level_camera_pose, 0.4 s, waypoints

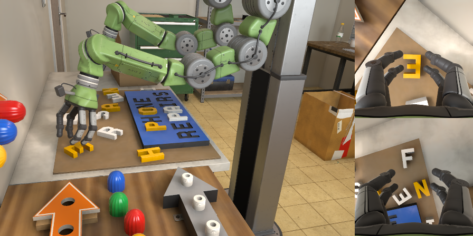R -325 350 1316, -36 93 -7, -3 6 100, 77, tips 18 -47 147, 18 46 147, -18 46 147, -18 -46 147. L -276 414 797, -24 92 -30, -78 0 63, 46, tips 18 31 146, 18 -31 146, -18 -31 147, -18 31 147. Base. Camera 1292, 2 39 92, 100 -6 0
R419588579464593493497506600077t500500500i500500500m500500500r500500500 L431603449476592470422500563046t500500500i500500500m500500500r500500500 B500500500

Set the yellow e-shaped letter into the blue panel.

L431609450476592469422500563046t500499500i500501500m500501500r500499500
